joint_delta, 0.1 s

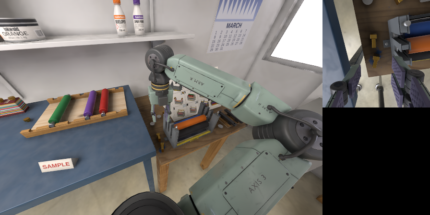R joints 82 108 -63 118 -61 104 46, 571 -112 1016, 0 0 -100, -3 -100 0, 44. Torso joints 615. Base. Head -15 39. Camera 238 -23 1355, 74 -21 -64, -27 -96 0

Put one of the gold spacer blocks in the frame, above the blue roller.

R510483448548464446481500 B500500500
